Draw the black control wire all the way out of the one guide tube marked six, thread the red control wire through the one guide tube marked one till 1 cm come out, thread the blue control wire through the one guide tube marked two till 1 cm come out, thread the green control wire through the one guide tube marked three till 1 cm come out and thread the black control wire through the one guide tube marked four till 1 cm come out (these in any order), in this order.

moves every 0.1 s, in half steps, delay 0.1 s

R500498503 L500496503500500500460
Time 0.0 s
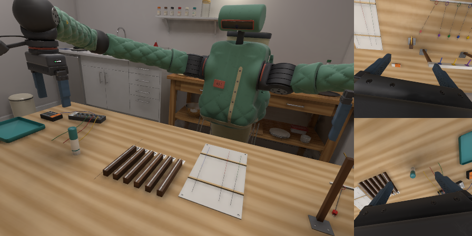C524 R416549378500600500414500551110e403511503 L593541323500600500586500449110e708506373

L486500511500508500460
L466504525500522500460
L442510540500540500460
L420514553500554500460e441486468
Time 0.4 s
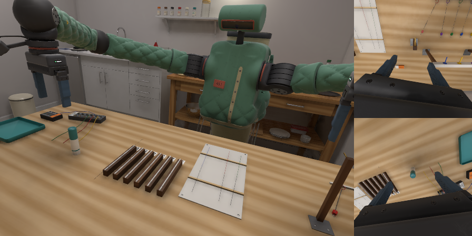C524 R417549378500600500414500551110e403511503 L588542326500600500580500440070e706506372

L412518558500560500464e433484465
L406518564500564500500e424486462
L409518561500562500500e421490462
L409520561499562501500e417492464
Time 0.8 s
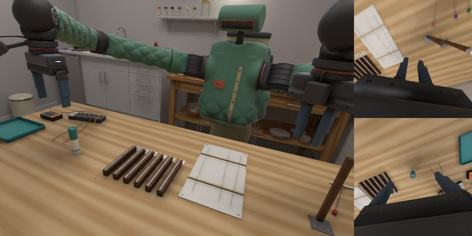C524 R416549378500600500414500551110e403511503 L570547338501600500547500412026e695503367

L410518560499562501500e416494465
L407520563500564500500e409498464
L407522563500564500500e404500465
L409522561501562501500e406502469
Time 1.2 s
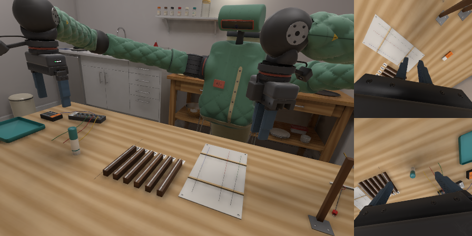C524 R416549378500600500414500551110e403511503 L551552350501600500503500400026e679501360

L409522561501562501500e401506471
L410522560500562500500e398508473
L412522558500562500500e398510476
L410522560500564500500e393514479
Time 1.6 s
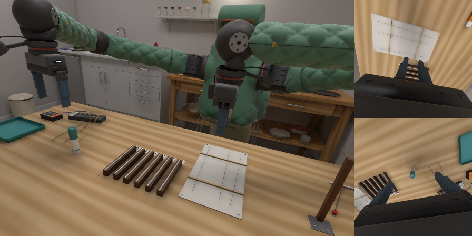C524 R416549378500600500414500551110e403511503 L532557362501600500459500409026e660500355

L410524560500562500500e393518482
L413524560500562503500e395520487
L412526561500564503500e393522490
L414526558500562500500e393526493
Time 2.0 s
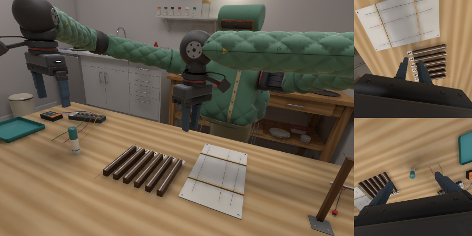C524 R416549378500600500414500551110e403511503 L512562375500600500422500437026e639502352

L414530558500562500500e391528497
L413532557501562501500e392532502
L414532556500562503500e394536506
L416534557499562501500e395536510
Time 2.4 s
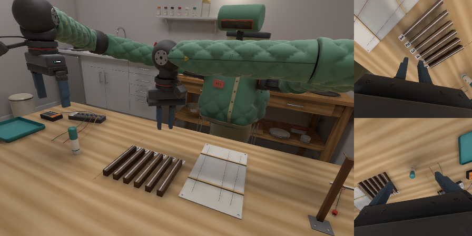C524 R416549378500600500414500551110e403511503 L494569387501600500403501478026e617506352

L416540557500562500500e394540514
L420546553501562501500e401546516
L439548543501554501500e421546513
L463542528499540501500
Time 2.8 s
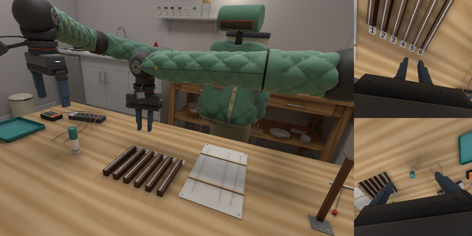C524 R416549378500600500414500551110e403511503 L476579398501600500403501523026e596512355

L484528513499524501500
hold
hold
hold
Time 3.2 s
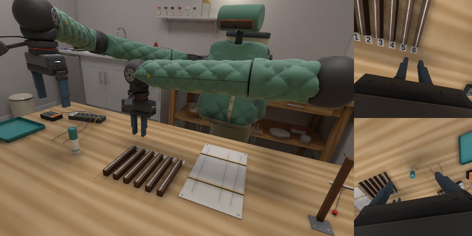C524 R416549378500600500414500551110e403511503 L472584401500600500407501537026e590517356

hold
L501498501
hold
L504496501
hold
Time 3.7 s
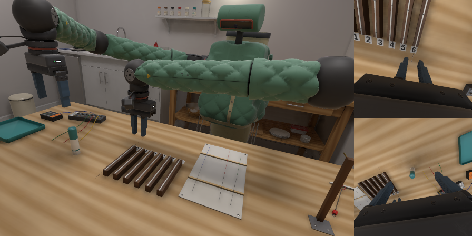C524 R416549378500600500414500551110e403511503 L472584401500600500407500537026e590517356

hold
hold
L504522504500500500488
L506546509
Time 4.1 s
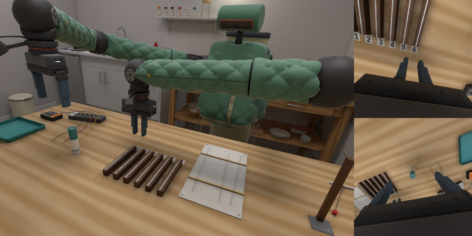C524 R416549378500600500414500551110e403511503 L473584401500600500407500537026e590517356

L507546507
L504526501
hold
hold
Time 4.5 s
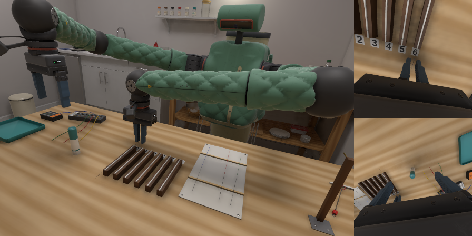C524 R416549378500600500414500551110e403511503 L473593402500600500407500537014e590522355

hold
L501498501500500500486
hold
hold
hold
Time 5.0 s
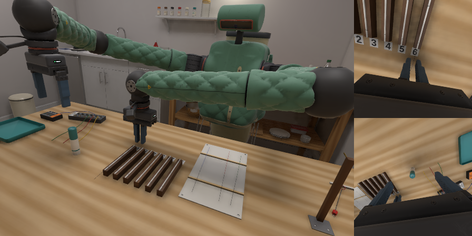C524 R416549378500600500414500551110e403511503 L473593402500600500407501537006e589522356

L510498516e496502501
L519498543e496500501
L530498571e487504504
L536498588e483504505
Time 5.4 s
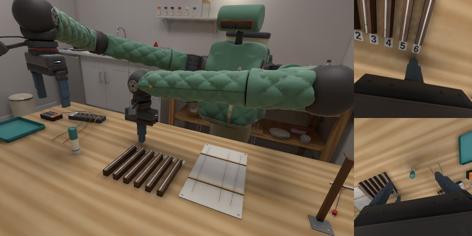C524 R416549378500600500414500551110e403511503 L475593406500600500407501537000e589521356

L540498598e483502505
L541500599e479506507
L537500590e479504507
L533498577
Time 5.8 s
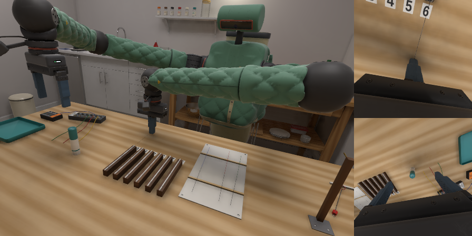C524 R416549378500600500414500551110e403511503 L482593425500600499407500537000e586519357

L522498551
L512498530
L506498511501500501518
hold
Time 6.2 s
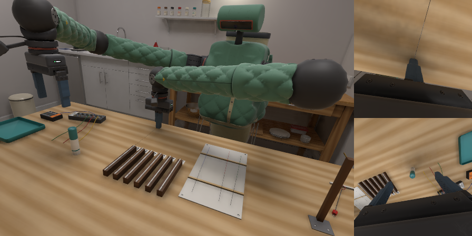C524 R416549378500600500414500551110e403511503 L487594437500600499407501537000e583519358

hold
hold
hold
hold
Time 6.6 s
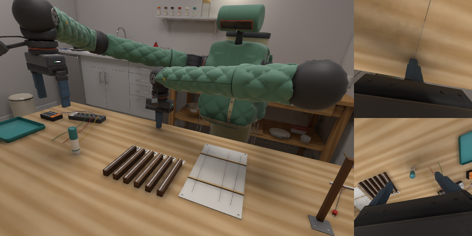C524 R416549378500600500414500551110e403511503 L487594437500600500407500537000e583519358

hold
hold
L496496482
L484496449
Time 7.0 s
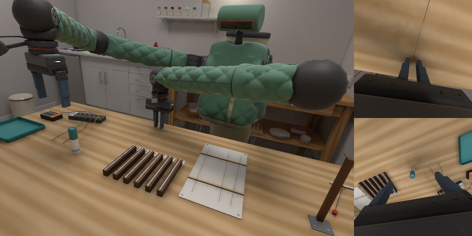C524 R416549378500600500414500551110e403511503 L487594437500600500407500537018e583519358

L471496422e517512492
L466496408e516510493
L464494406e511512494
L466496408e507514496
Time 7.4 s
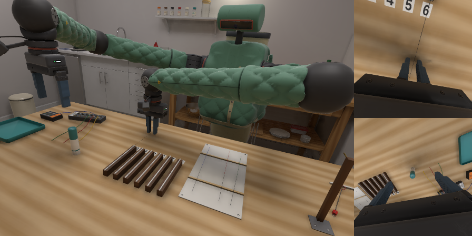C524 R416549378500600500414500551110e403511503 L481593420500600500407500537018e587520357

L469494413
L475496429
L484496452
L492496474
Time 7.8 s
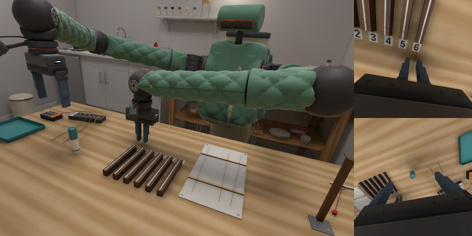C524 R416549378500600500414500551110e403511503 L474593404500600500407500537018e590521356

hold
hold
L501498501
hold
hold
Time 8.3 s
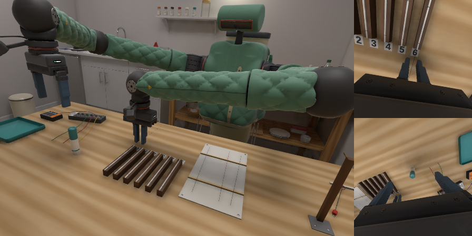C524 R416549378500600500414500551110e403511503 L473593402500600500407500537018e590522355

hold
L503496500500500500482
hold
hold
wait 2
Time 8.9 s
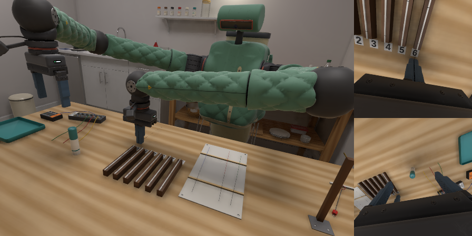C524 R416549378500600500414500551110e403511503 L473593401500600500407500537000e590522355

hold
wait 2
L510498521
L518498541
L522498554e487504504
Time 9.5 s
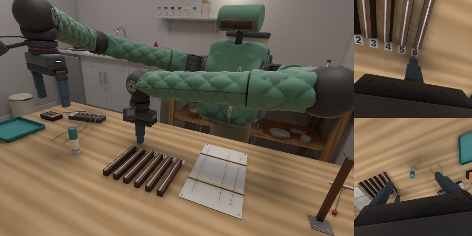C524 R416549378500600500414500551110e403511503 L473593403500600500407500537000e590522355

L523498550e491502503
L531498540e500502500
L542496523
L558496502
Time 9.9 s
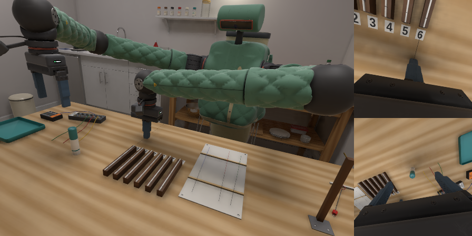C524 R416549378500600500414500551110e403511503 L478593413500600500407500537000e590520356

L569496485
L563496472
L546496467e547506488
L523498472
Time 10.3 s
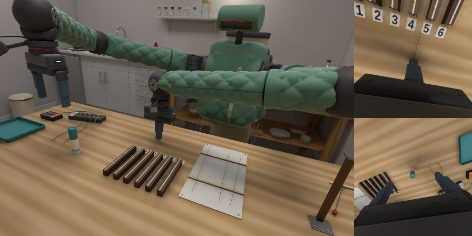C524 R416549378500600500414500551110e403511503 L491593410499600500407500537000e601521352

L507498479
R501496501
hold
L503496500
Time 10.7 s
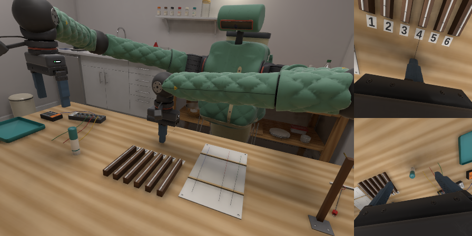C524 R416549378500600500414500551110e403511503 L493593406500600500407500537000e606520351

hold
hold
hold
L500498497
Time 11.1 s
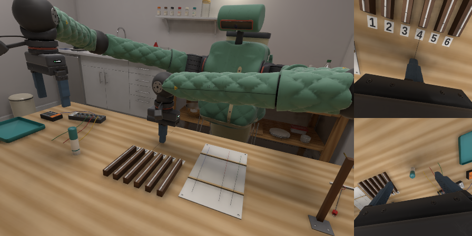C524 R416549378500600500414500551110e403511503 L493593406500600500407500537000e606520351

L499496493
R503496500
hold
hold
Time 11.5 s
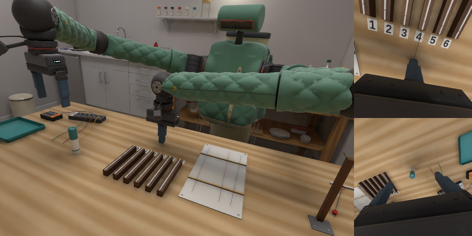C524 R416549378500600500414500551110e403511503 L493593405500600500407500537000e606520351

hold
L500498497
L499500493
hold
hold
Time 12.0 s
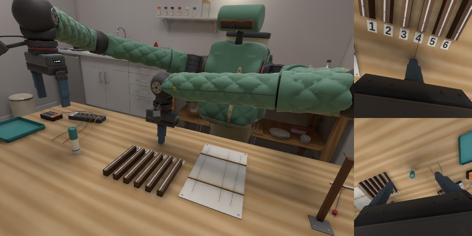C524 R416549378500600500414500551110e403511503 L493593404500600500407500537000e606521351

hold
hold
hold
hold
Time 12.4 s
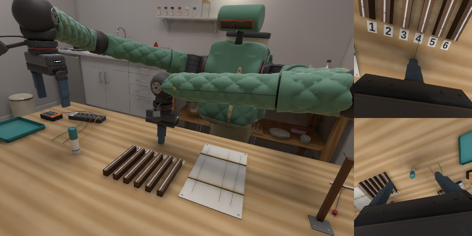C524 R416549378500600500414500551110e403511503 L493593404500600500407500537000e606521351

hold
L490496470
L479496445
L482496447e494510500
L489498466500500500518e493502501
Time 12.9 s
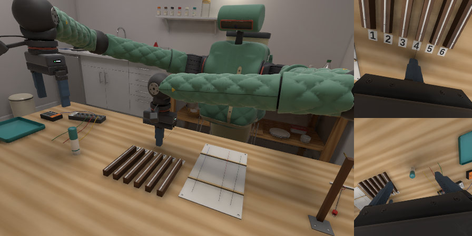C524 R416549378500600500414500551110e403511503 L490593398500600500407500537000e606522351

L496496484e494508500
Le494510500
hold
L504498507
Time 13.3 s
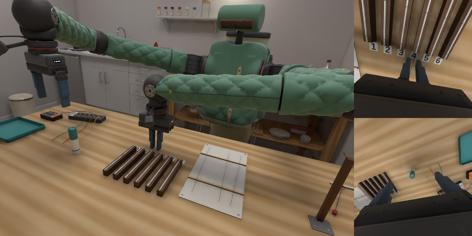C524 R416549378500600500414500551110e403511503 L488593393500600500407500537018e606521351

L518500544
L536502585
L544504605e486504503
L544504608e482498504
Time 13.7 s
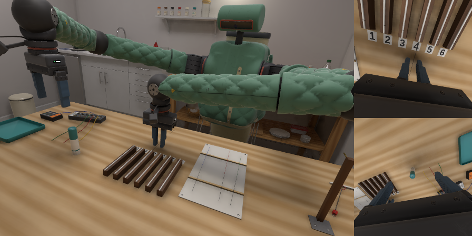C524 R416549378500600500414500551110e403511503 L492594402500600500407500537018e606521351

L545504609
L545504612
L544504608
L541504599e462504509
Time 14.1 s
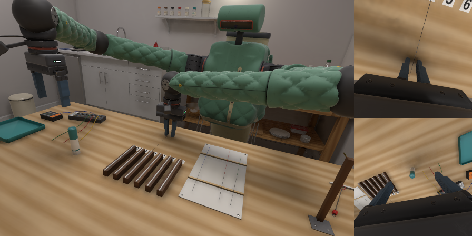C524 R416549378500600500414500551110e403511503 L501595425500600500407500537018e602520352

L529502567
hold
R504498501
L501498499500500500482
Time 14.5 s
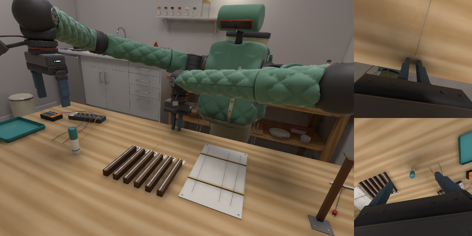C524 R416549378500600500414500551110e403511503 L507596439500600500407500537018e596519354

hold
hold
hold
L500496497
